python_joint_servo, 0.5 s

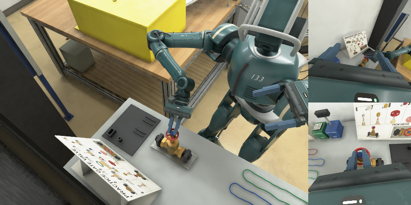R joints 93 38 -95 126 -136 59 67, 467 -12 189, 63 46 -63, 59 -81 0, 16. L joints 38 93 33 139 -71 67 36, 297 224 497, 85 -46 -26, -48 -88 -3, 110. Torso joints 409. Base. Camera 716 440 1077, -23 -56 -79, -87 49 -10
right.servo_j([1.629, 0.668, -1.661, 2.206, -2.366, 1.024, 1.166])
right.gripper.move(0.016)
left.servo_j([0.670, 1.618, 0.580, 2.427, -1.242, 1.164, 0.634])
left.gripper.move(0.110)
torso.move(0.409)
base.move(0.000, 0.000, 0.000)

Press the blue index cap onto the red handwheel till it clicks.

right.servo_j([1.627, 0.671, -1.659, 2.208, -2.373, 1.022, 1.169])
right.gripper.move(0.029)
left.servo_j([0.669, 1.617, 0.579, 2.428, -1.244, 1.164, 0.634])
